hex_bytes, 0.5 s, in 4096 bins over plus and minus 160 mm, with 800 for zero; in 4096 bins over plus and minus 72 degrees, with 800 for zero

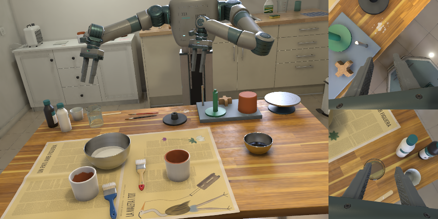R -447 481 1443, -27 88 -39, -82 0 57, 52. L 142 525 1601, -19 96 -23, -77 0 64, 44. Base. Camera 731, -4 43 90, 100 9 0

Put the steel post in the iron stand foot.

8017FF80180080080097F8038037FF800800800A7C9294A5910
